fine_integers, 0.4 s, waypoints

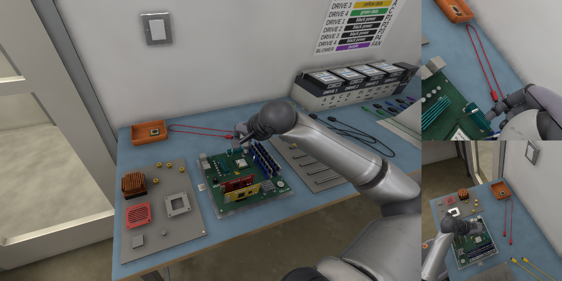R 424 -321 83, 0 0 -100, 98 -21 0, 19, tips 13 18 105, 13 61 105, 5 37 61, -9 34 55. Base. Head -30 42. Camera 122 -44 476, 64 -37 -67, -50 -87 0
42427,-32125,8271,24391,19798,35,1857,1253,1782,10476,1304,6078,10529,510,3720,6112,-875,3378,5545,0,0,0,-5247,7324

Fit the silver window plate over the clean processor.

42449,-32142,8427,24391,19789,25,3254,1253,578,10576,1354,7350,10693,463,4219,8090,-875,3378,6795,-9,-14,-2,-5269,7324
